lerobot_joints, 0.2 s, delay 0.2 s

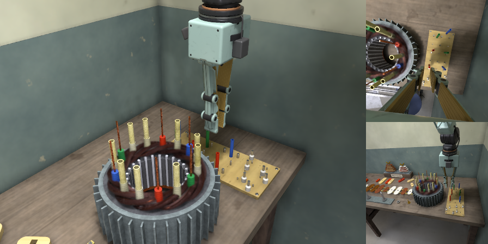R joints 17 43 97 1 40 -17, 804 -228 172, 0 1 -100, 0 -100 -1, 21. Torso joints 166. Camera 467 335 565, 52 -67 -52, -79 -61 -1
{"j1.pos": 16.6, "j2.pos": 42.6, "j3.pos": 97.5, "j4.pos": 0.7, "j5.pos": 40.3, "j6.pos": -17.2, "grip.pos": 12, "t1.pos": 165.6}

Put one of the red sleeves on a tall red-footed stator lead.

{"j1.pos": 17.2, "j2.pos": 46.8, "j3.pos": 99.2, "j4.pos": -0.2, "j5.pos": 34.1, "j6.pos": -17.1, "grip.pos": 12, "t1.pos": 165.7}
